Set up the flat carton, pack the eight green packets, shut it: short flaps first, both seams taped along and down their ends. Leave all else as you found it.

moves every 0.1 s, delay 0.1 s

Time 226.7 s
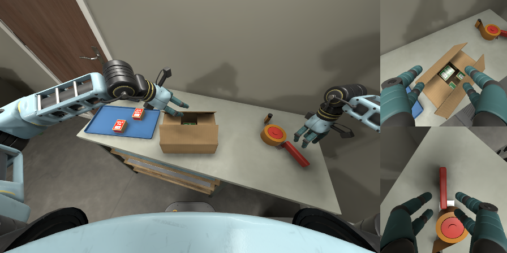C555 R627621319507598480407500464042t519471631i519529631m481529631r481471631e626553254 L486587340547577544568500427077t519546631i519453631m481453632r481547632e392558284 E500555

hold
R499517500
R499535500501499500500
R498546500 L499499499
R499545500
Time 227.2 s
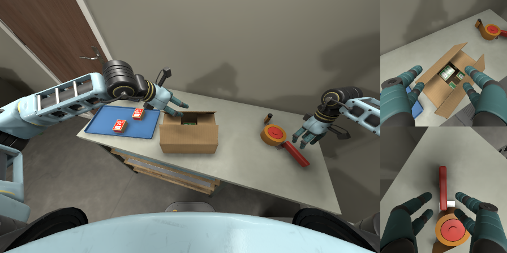C555 R626628319507598480407499463042t519471631i519529631m481529631r481471631e625555256 L486587340547577544568500427077t519546631i519453631m481453632r481547632e392558284 E500555

R499541500
R499536499
R499524499
R499512498
hold
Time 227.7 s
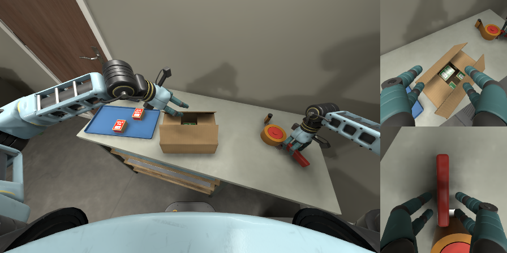C555 R626643319507598480407499463042t519471631i519529631m481529631r481471631e624559259 L486586340547577544568500427077t519546631i519453631m481453632r481547632e392558284 E500555

hold
hold
hold
Rt500505500i500495500m500495500r500505500
hold
Ri500495500m500495500r500505500
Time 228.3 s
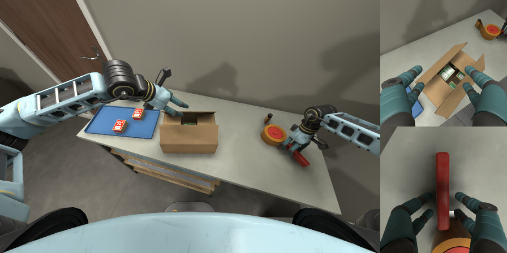C555 R626644319507598481407500463038t519473631i519528631m481527631r481473631e624560259 L486586340547577544568500427077t519546631i519453631m481453632r481547632e392558284 E500555

Rt500505500i500495500m500494500r500505500
Rt500505500i500495500m500495500r500505500
Ri500495500m500495500r500505500
Rt500505500i500495500m500494500r500505500
Rt500505500i500495500m500495500r500505500
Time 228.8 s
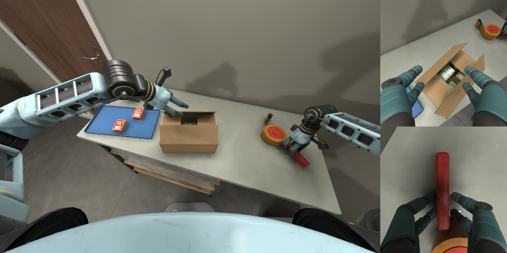C555 R626644319507598481407500463024t519480631i519521631m481520631r481480631e624559259 L486586340547577544568500427077t519546631i519453631m481453632r481547632e392558284 E500555

Rt500502500i500495500m500495500r500505500
Rt500499500i500495500m500499500r500502500
Rt500512496i500482493m500481492r500518493
Rt500525488i500466480m500464479r500535480
Rt500533480i500456466m500455465r500546465
hold
R499491499r500544466
